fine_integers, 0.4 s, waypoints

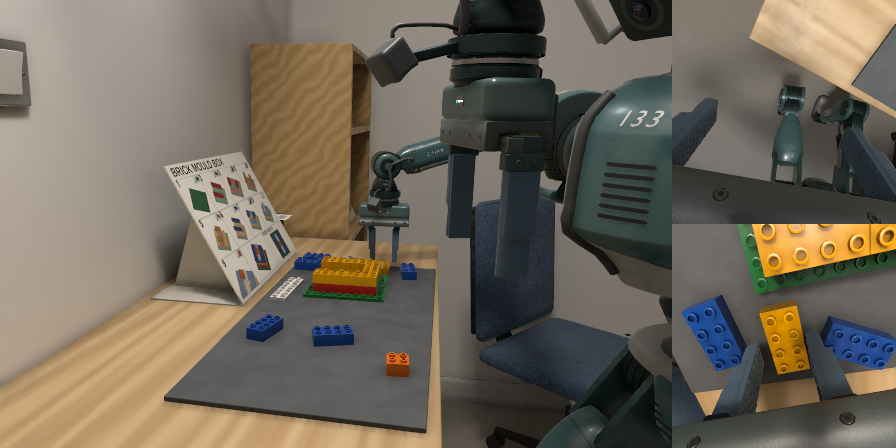R 291 -560 48, -1 0 -100, 98 -21 -1, 38. L 350 226 272, 0 0 -100, 0 -100 0, 110. Base. Camera 499 632 368, -8 -98 -20, -100 8 2
29125,-55994,4821,-24373,-19741,127,3833,35010,22590,27164,31406,21,-5,11000,0,0,0

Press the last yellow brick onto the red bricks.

29125,-55994,3021,-24391,-19733,147,3833,35017,22580,27158,31408,19,-7,11000,34,21,4
